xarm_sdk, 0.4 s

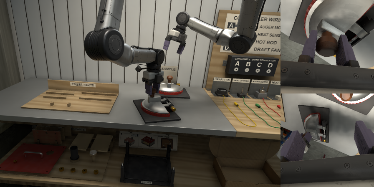R 375 -18 290, -5 26 -96, 43 -86 -25, 94. L 143 100 112, 0 0 -100, 62 -78 0, 37. Base. Camera -750 158 433, 94 0 -35, 2 -100 5
right.set_servo_cartesian([375.1, -18.0, 290.5, -165.2, -4.1, 25.5])
right.set_gripper_position(850)
left.set_servo_cartesian([143.3, 99.6, 112.1, 179.9, -0.1, 38.4])
left.set_gripper_position(334)
base.move(0.0, 0.0, 0.0)

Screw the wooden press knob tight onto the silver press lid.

right.set_servo_cartesian([375.2, -18.0, 290.6, -165.2, -4.1, 25.5])
left.set_servo_cartesian([142.7, 100.0, 112.0, 179.8, -0.1, -18.9])
left.set_gripper_position(280)
base.move(0.0, 0.1, 0.0)
